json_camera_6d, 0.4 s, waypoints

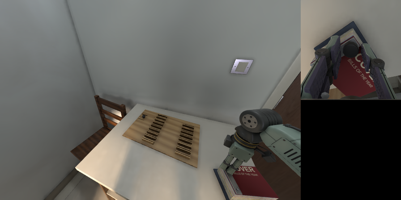R 334 275 432, 0 87 50, 62 -39 68, 33. Base. Camera 552, 0 -86 -50
{"arm": {"position": [0.334, 0.275, 0.432], "rotation": [-0.782, -0.314, 0.539, 0.624, -0.389, 0.678], "gripper": 0.033}, "base": [0.000, 0.000, 0.000]}

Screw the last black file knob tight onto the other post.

{"arm": {"position": [0.303, 0.228, 0.441], "rotation": [-0.910, -0.210, 0.358, 0.415, -0.454, 0.788], "gripper": 0.042}, "base": [0.000, 0.000, 0.000]}
